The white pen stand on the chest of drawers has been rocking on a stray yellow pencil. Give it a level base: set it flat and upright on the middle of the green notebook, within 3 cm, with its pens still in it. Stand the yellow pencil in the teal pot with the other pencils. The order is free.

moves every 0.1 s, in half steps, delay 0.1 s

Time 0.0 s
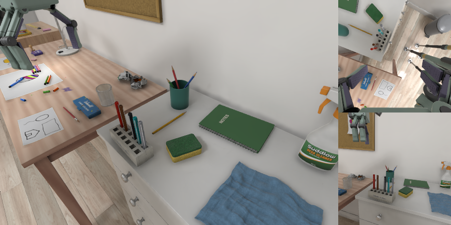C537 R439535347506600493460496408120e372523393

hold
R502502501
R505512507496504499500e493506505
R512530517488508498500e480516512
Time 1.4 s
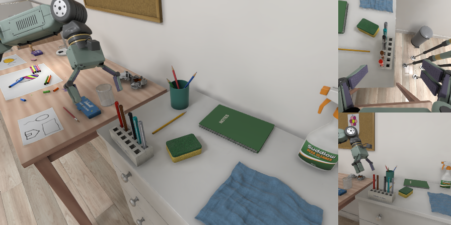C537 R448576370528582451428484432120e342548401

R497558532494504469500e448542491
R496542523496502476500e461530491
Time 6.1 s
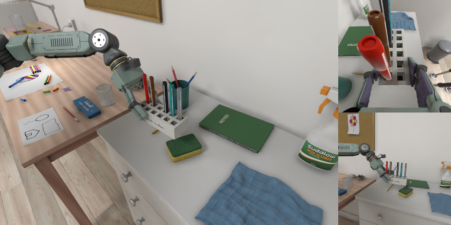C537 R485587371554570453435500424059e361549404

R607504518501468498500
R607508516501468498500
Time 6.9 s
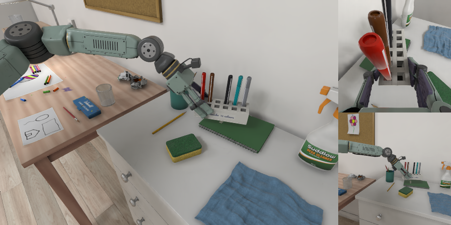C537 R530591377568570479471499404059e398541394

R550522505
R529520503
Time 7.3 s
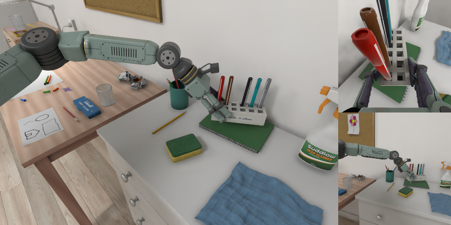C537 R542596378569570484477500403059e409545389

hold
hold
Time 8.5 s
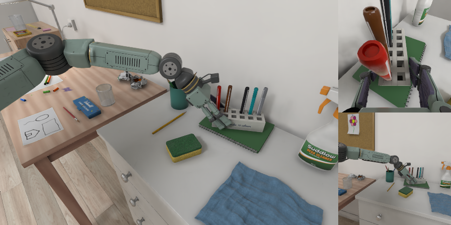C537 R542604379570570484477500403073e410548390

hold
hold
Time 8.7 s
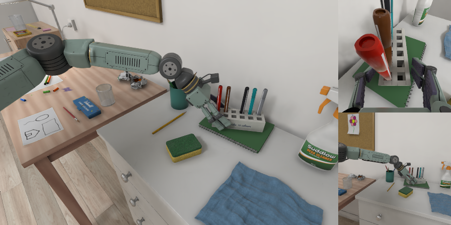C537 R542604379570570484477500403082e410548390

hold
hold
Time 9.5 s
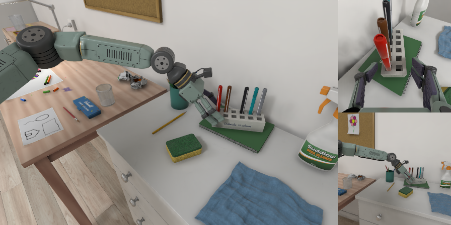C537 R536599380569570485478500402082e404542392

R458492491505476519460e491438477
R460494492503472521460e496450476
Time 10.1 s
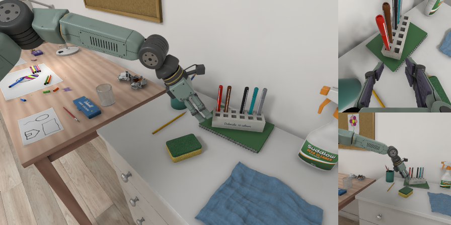C537 R522595377554584504506501400050e401526385

R463482501496472523500e509496492
R465480508496472523500e514504496
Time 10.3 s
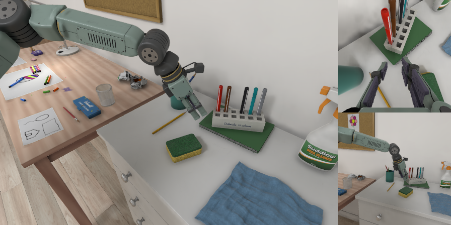C537 R518594377546588510517502401032e402524384

R469480513496470523500e517512498
R472484521494470523500e520518498
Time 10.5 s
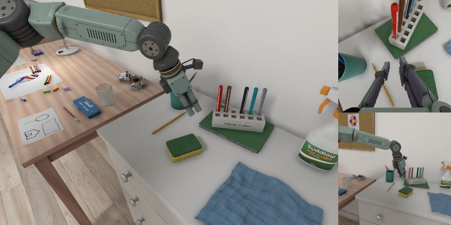C537 R514591378537592513527503404024e403524383

R474494528494472523500e526526500
R479504532492472522500e527534502
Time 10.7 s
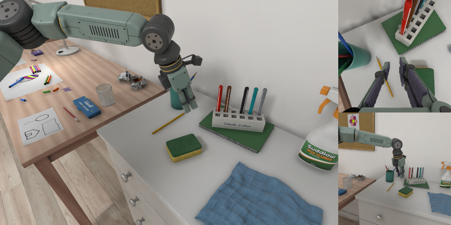C537 R511589380528595514537503407024e405526383

R483514533492472522500e533542501
R487522531491472521500e537546499
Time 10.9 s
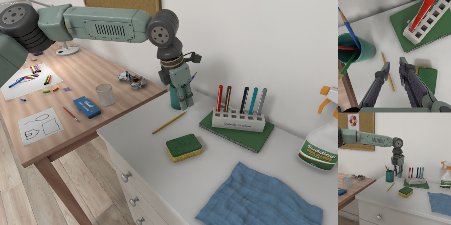C537 R509590383518597514546504412024e407530384

R488530527491472521500
R489538522489472519500
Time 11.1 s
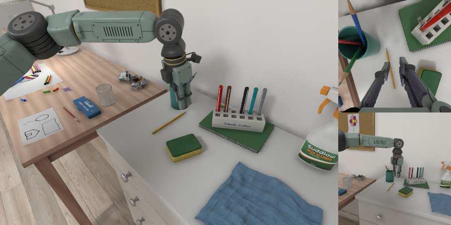C537 R507592387509599512555505417024e411535384

R491548521490478515500
R490556518494484511500
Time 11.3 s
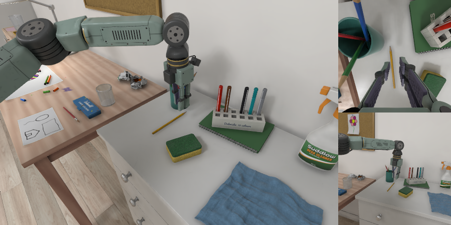C537 R506596389501600508563506423024e415538383

R493552512496492505500
R498538506
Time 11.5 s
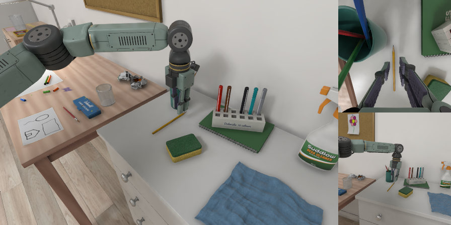C537 R505602391496600505568506427024e417542383

R499522502
hold
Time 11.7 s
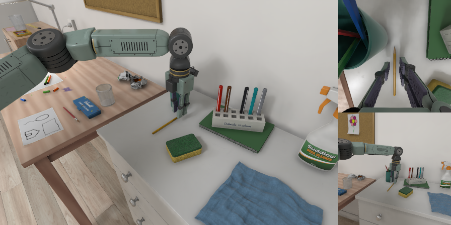C537 R505606392496600504568506427024e417544384

R500500500
hold
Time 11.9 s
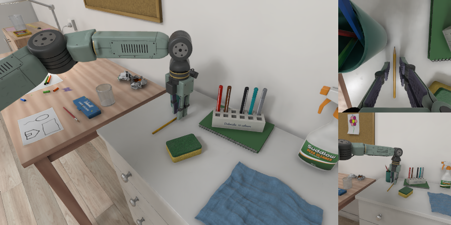C537 R505607392496600504568506427024e417545384

hold
R500506500
R500514500
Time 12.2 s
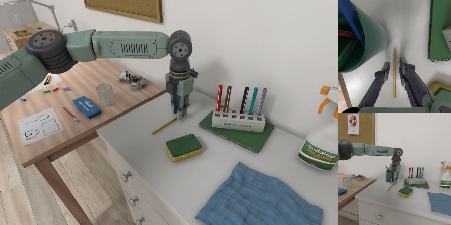C537 R505607392496600504568506427024e417545384

R500516500
R500512500
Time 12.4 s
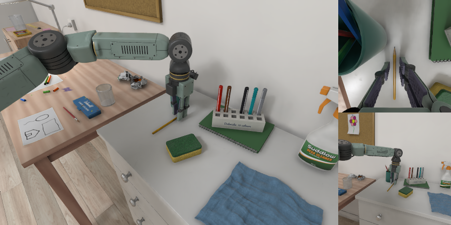C537 R505609392496600504568506427024e417545384

R500508500
R500506500
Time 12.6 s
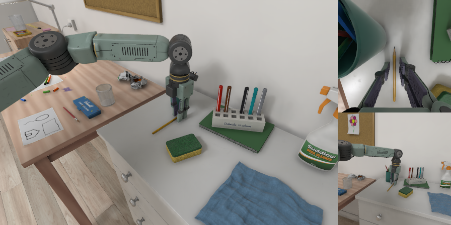C537 R505610392496600504568506427024e417546384

hold
R500506500
R500506500500500500483
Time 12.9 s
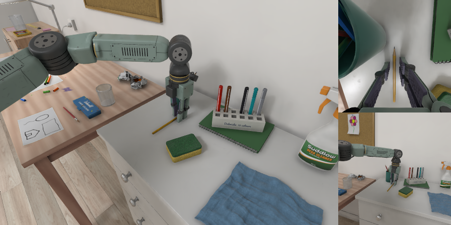C537 R505610392496600504568506427024e417546384

hold
hold
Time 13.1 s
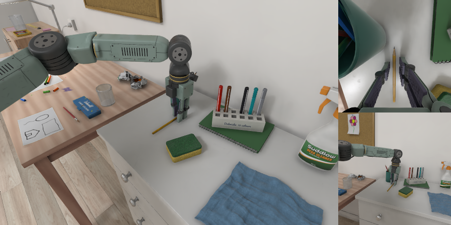C537 R505610392497600504568505427021e417546385

hold
hold
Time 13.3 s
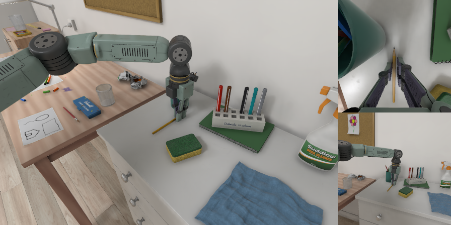C537 R505611392496600504568505427008e417546385

R499502502502500501497
hold
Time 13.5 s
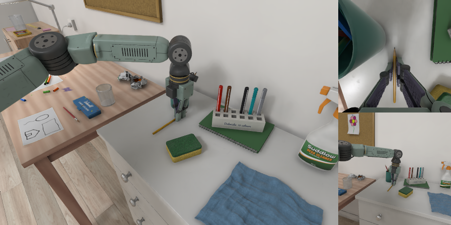C537 R505611392496600504568505427007e417546385

hold
hold
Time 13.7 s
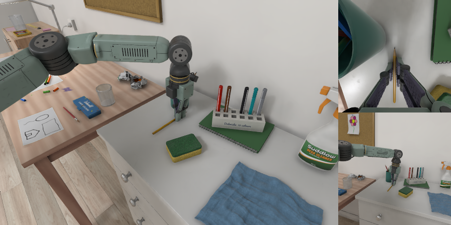C537 R505611392496600505568506427007e417546384

hold
R499490502
R499476502
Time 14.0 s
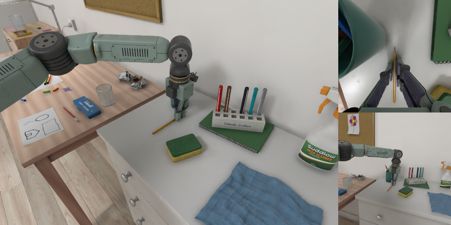C537 R504611392496600505568506427007e417546384

R502468501
R501470498
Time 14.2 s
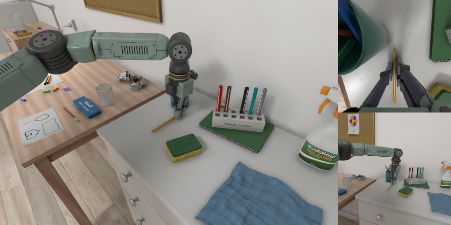C537 R504608392496600505568506427007e417545384

R500484500
R500494500
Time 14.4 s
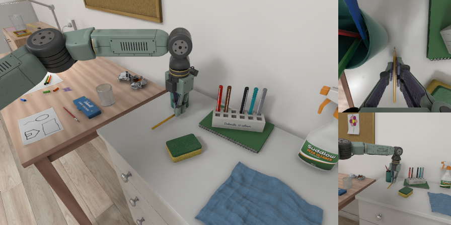C537 R504605392496600505568506427007e417544384

hold
hold
R507484501
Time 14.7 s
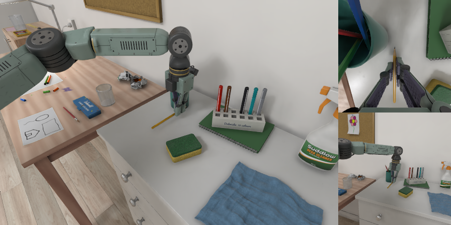C537 R504605392496600505568506427007e417543383

R513468503503502497500
R517456504509510489500
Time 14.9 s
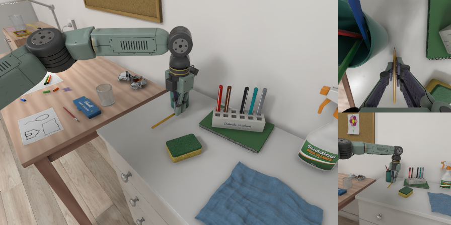C537 R505604392496600505568506427007e417543383

R517456504515516482500
R517460504516520477500
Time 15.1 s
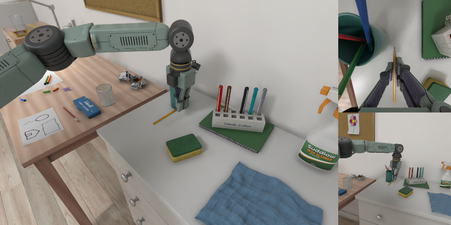C537 R507599392499600508566506425007e417541382

R516466503516520474500e457488527
R513466503517522473500e450494532
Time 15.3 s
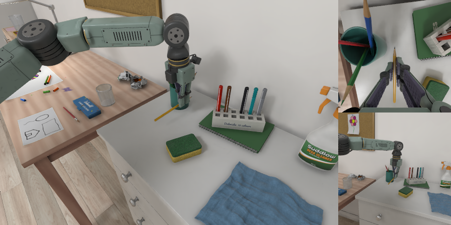C537 R509594393508599514561506421007e413537384

R512466502516522472500e452502533
R512464502516522472500e452510533
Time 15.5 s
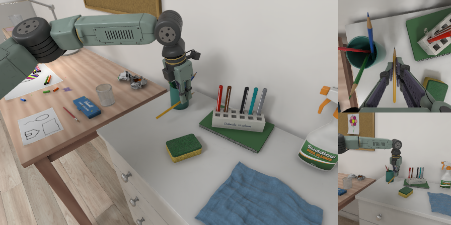C537 R510591393519596519555505417007e408537387

R513466503513520472500
R513466503513520472500
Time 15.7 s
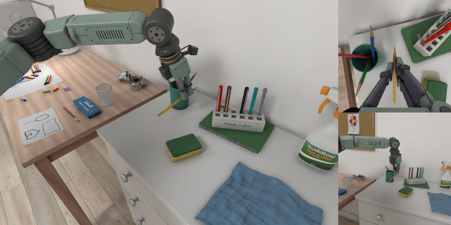C537 R511587393531592523549505413007e403538390

R512466502511522471500
R510464500511522471500
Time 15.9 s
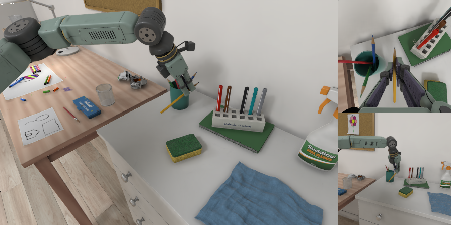C537 R513583394542587524543505410007e398537393

R508464499509522471500
R508464499507522470500
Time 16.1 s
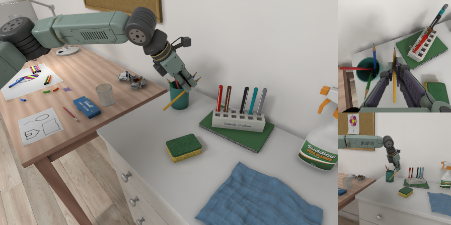C537 R514579394554581524535505407007e392538395

R507464501507522470500
R504466501507522470500
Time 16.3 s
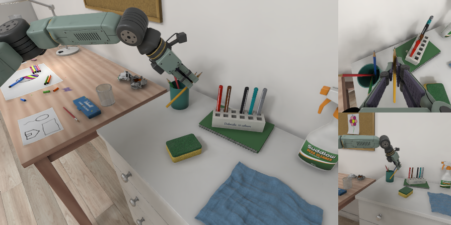C537 R515575393564574522528504404007e387539398

R504464501506522468500
R502464504506522468500
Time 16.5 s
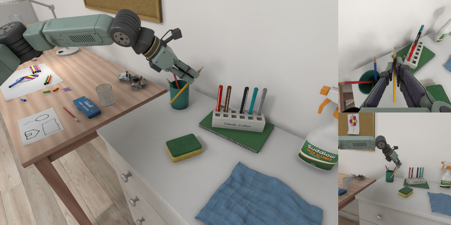C537 R515572393573565518521504402007e382542400

R499464504503522468500
R496464502501522467500
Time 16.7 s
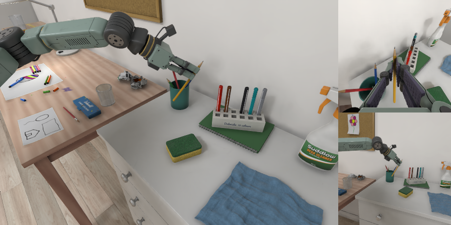C537 R516568394582556513513504401007e377546402

R495466503500522469500
R492468506500522469500
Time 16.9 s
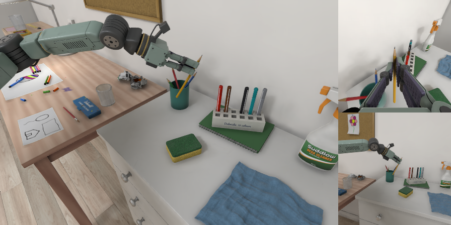C537 R515564394589546507506504400007e373551404

R488468511500522469500
R484468516498522467500
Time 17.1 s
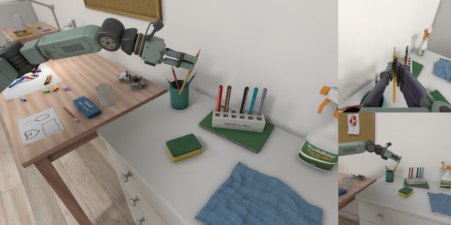C537 R514560395594535499498504400007e369557405

R480468525497520469500
R470468545498514477500
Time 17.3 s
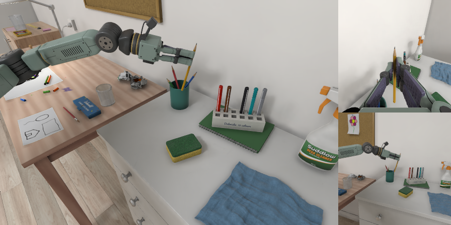C537 R513556396597524491490504401007e366564406

R465472564499510486500
R467486568
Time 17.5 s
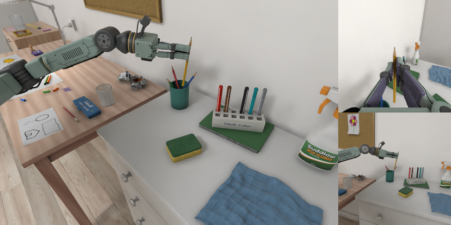C537 R510553401598515486485504401007e364573406

R476508561
R485522540
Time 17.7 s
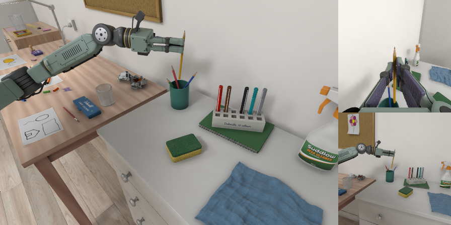C537 R506551408598512483483504402007e363579406

R495528519
R499520507
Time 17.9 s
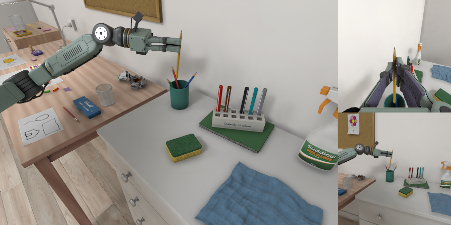C537 R504553413598512483482504402007e363582405

hold
hold
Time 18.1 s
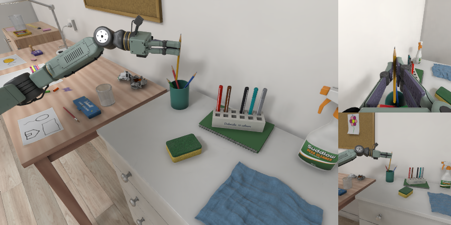C537 R504556414598512483483504402007e363584405

hold
R497516500
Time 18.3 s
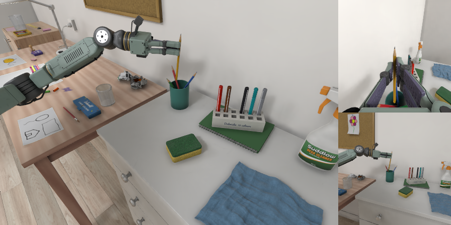C537 R504556414598512483483504402007e363584405

R496532502
R495550503
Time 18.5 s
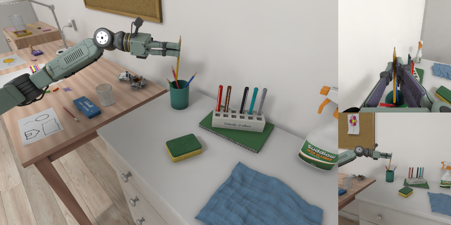C537 R503558414598512483483504402007e362584405

R493562505
R492572504
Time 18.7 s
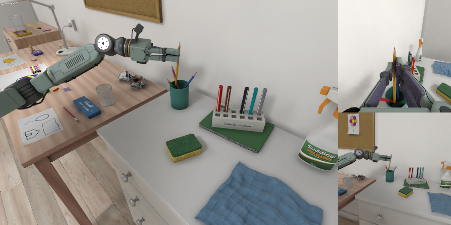C537 R503563414598512484483504402007e362588404

R492572504
R493560505
